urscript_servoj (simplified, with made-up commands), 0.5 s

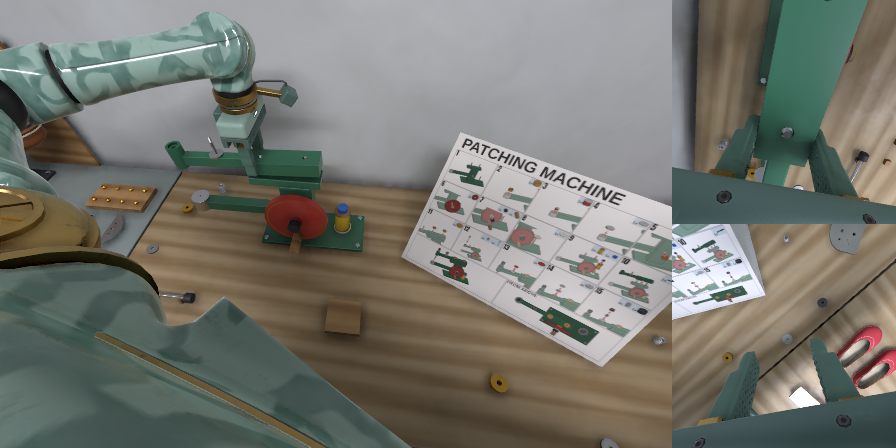R joints 87 71 -65 119 129 -121 89, 428 -337 323, 21 1 -98, 0 -100 -1, 49. L joints 65 83 -62 110 120 -108 1, 390 445 219, 1 1 -100, -87 -50 -1, 44. Torso joints 372. Base. Head 36 52. Camera 114 43 602, 50 36 -79, 59 -81 0
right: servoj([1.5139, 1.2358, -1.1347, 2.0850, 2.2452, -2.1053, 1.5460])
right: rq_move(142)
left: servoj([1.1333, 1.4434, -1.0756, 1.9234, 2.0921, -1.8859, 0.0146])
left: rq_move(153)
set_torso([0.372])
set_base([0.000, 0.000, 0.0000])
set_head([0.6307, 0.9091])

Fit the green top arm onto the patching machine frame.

left: servoj([1.1323, 1.4440, -1.0738, 1.9243, 2.0921, -1.8857, 0.0144])
left: rq_move(125)
set_base([0.000, 0.000, -0.0002])
